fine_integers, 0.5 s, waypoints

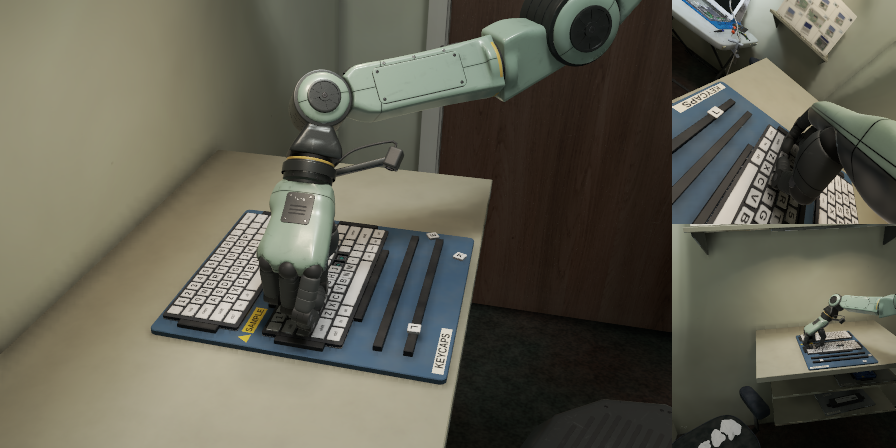R 373 597 15, 0 0 -100, -40 92 0, 3, tips 22 40 129, 25 69 131, 8 54 76, -13 52 68. Base. Camera -91 1157 537, 53 -70 -47, -80 -61 0
37257,59706,1451,6350,-30763,8,252,2242,3950,12874,2481,6850,13106,833,5375,7591,-1334,5158,6767,0,0,0

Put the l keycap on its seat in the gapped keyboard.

37250,59717,1474,6350,-30766,6,679,2234,3781,12869,2374,7408,13112,833,5175,8391,-1334,4858,7467,-13,0,2
